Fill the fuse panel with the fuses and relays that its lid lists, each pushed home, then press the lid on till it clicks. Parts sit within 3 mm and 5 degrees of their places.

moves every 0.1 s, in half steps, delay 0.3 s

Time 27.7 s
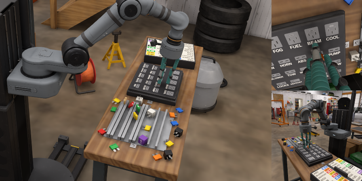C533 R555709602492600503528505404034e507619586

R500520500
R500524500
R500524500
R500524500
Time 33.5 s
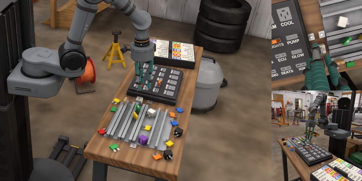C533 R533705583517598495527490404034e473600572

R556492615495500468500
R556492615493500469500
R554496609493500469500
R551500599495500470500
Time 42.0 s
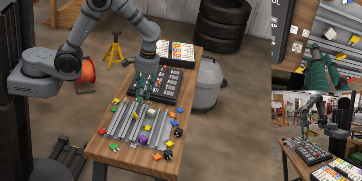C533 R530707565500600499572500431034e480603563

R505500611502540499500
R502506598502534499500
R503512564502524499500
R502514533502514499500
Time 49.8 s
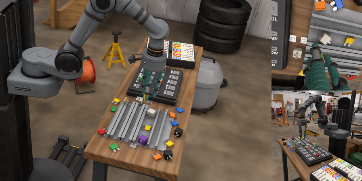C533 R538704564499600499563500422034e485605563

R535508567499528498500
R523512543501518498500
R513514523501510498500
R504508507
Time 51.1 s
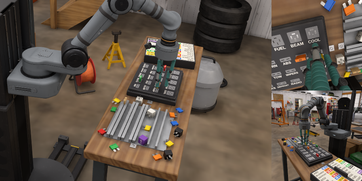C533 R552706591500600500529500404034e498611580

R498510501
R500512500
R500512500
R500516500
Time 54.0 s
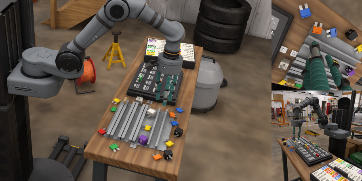C533 R553705553501600493590496456044e497612560

R506516375490422507500
R505518379490424507500
R503522393490430507500
R504524411492442507500
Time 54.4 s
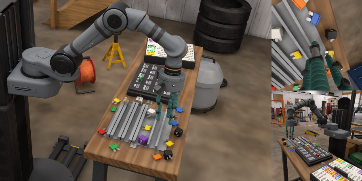C533 R554708526502599488599500514044e498616546

R503522443494462506500
R501518470497480503500
R502510491
R501504498
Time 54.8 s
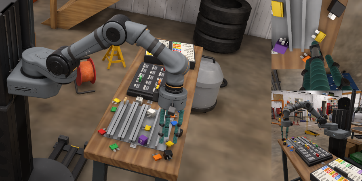C533 R555713502503599484579507561044e500623534

hold
hold
hold
hold
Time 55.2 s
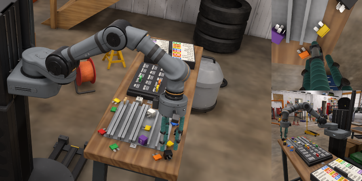C533 R555716498503598483573509568044e500625531

R501498502
hold
hold
hold
R498514501
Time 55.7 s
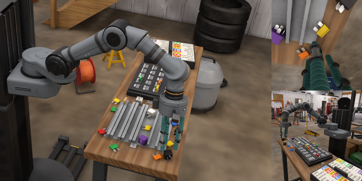C533 R555716498503598483573509568044e500625532

R499526502
R501528502
R500520500
R499512498
hold
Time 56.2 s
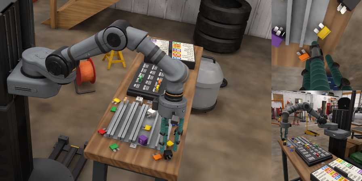C533 R555719499503598483573509568044e501625532

R500500500
R500500500499500498487
hold
hold
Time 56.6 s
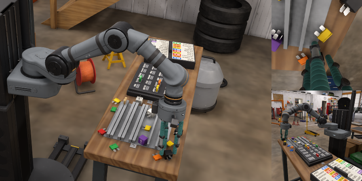C533 R555721498503598483573509568044e502626531

hold
hold
hold
hold
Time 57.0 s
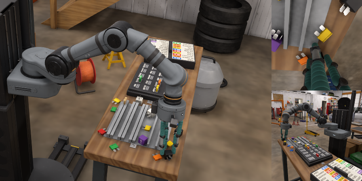C533 R555721498504598483573509567034e501626531

hold
R500480506500508500500
R500460515501520498500
R502456533500546494500
R501466550501572489500
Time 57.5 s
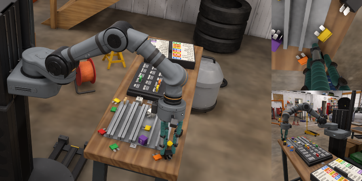C533 R555721499504598483574509567033e501626531

R504478561500584487500
R503488560500586487500
R503492560500586485500e503490537
R502494560498586486500
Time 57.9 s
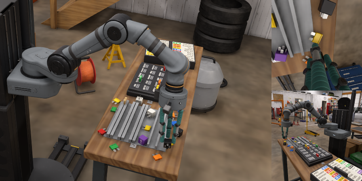C533 R555713507503598482595503532033e500622537

R502494560498586486500
R502496562499586484500
R503496560499586484500
R501496558497586484500
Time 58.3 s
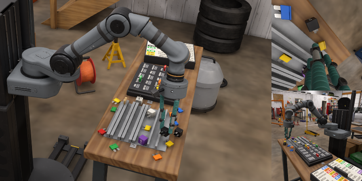C533 R556711520501598479595493469033e501619546

R503496558497586482500
R504496561497586482500
R502494560496586480500
R502494560494584481500
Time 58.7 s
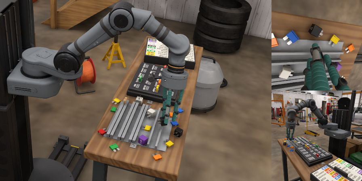C533 R557710533499597477556482419033e503617555

R502494560494584481500
R503496560494586481500
R503496560494586479500
R503496560493584477500
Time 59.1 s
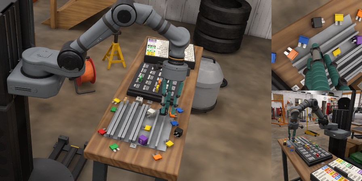C533 R557709546497597474493474404033e504616564

R502498560493584477500
R501502558492582480500
R503512551492574481500
R502524541495558483500
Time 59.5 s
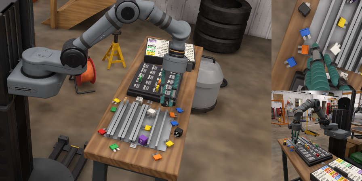C533 R558708559495596472434476429033e506617574

R501528523497534490500
R500524508
R502514506
R501504510504500499500
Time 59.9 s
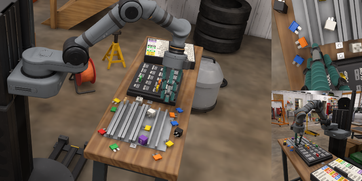C533 R558711569493595470406484471033e508619583

R502492514519500494500
R505484515535498491500
R506482519543498489500e472474435
R505486524547500490500
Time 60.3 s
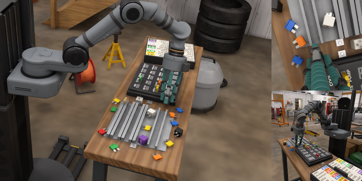C533 R558714570493596472405485474034e510621584

R506492525547500490500
R507494529545500489500
R506482521529500493500
R506464519511500497490
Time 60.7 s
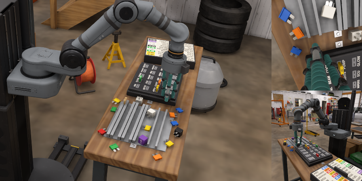C533 R559711573499600497404498471034e505616572

R511460545502500499500
R519464578
R526478601
R529490610500500500500
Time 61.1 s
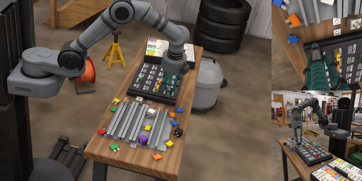C533 R561706579505598519404510472033e501614565

R530498612
R528502615
R530504614
R529506610
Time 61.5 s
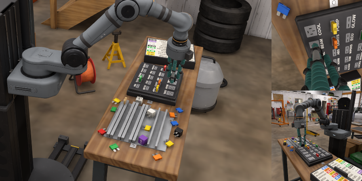C533 R566702601504598518404509472033e505616577

R527512596
R522516579
R513516550
R508516527
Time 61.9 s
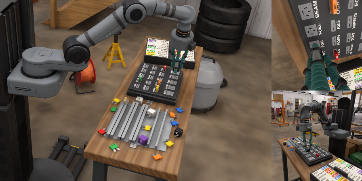C533 R572703625504598518404509472033e512625593

R505508509
hold
hold
hold
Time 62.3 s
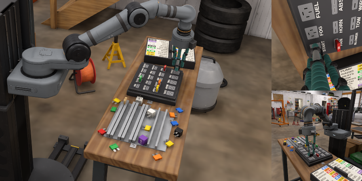C533 R575707635504598518404509472033e516633602

hold
hold
R501500498
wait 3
R500502500504500499500
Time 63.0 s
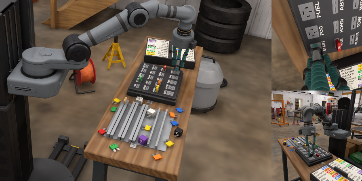C533 R575706635505598518404510472033e516633602

R500504500512500498500
R499504498516500497500
R499502496516502497500
R498504499512502498500
R498506501506500500500
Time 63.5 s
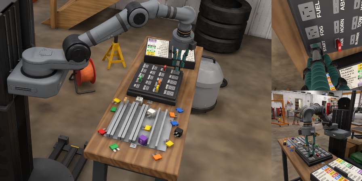C533 R575707635505597522405511472033e516632600

R501510502
R501510502
R500510500
R500510500
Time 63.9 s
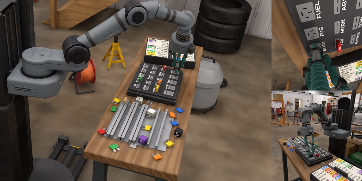C533 R575708634506595530404515474033e514629595

R500510500
R499512498
R499514498500500500500
R499514498
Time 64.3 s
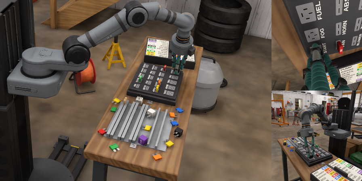C533 R575710634506595530404515474033e515629595

R499514498
hold
hold
R499508498498500501500
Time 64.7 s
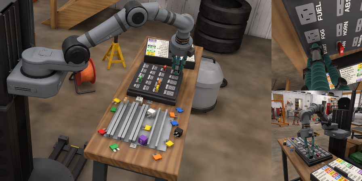C533 R575711634507595531405516475033e515629595

R500502500500502500510
R500502500500502500507
R500500500500500500500
hold
hold
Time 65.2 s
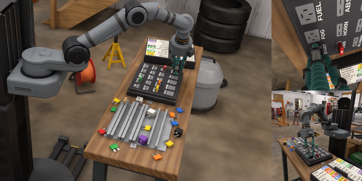C533 R575711634508595531404516475035e514629595

hold
R500484500
R500472500498498501460
R501472504491492497500
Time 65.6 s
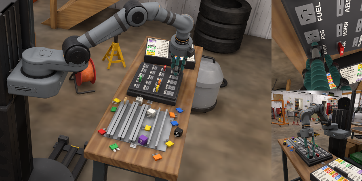C533 R575711634508595532404516475040e514628595

R504482507481484491500
R508492512473474487500
R508500512469470488500
R507502510474478491500
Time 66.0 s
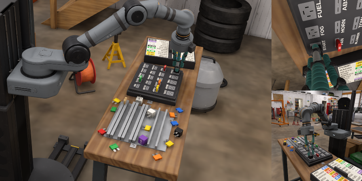C533 R575706634508596527406516470025e514628596

R504500507484486494500
R501498502493492496500
R500500500498498499500
hold
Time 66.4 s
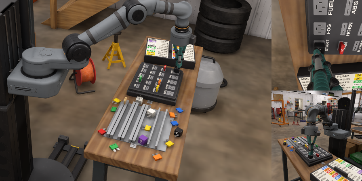C533 R577706637512599510414516451002e513631606

hold
hold
hold
hold
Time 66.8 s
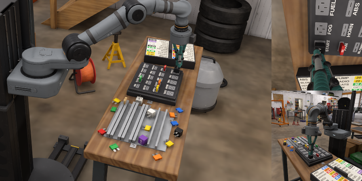C533 R577706637513599508415515449002e513631608

R500506500
R500510500
R500510500
R500510500
R500512500
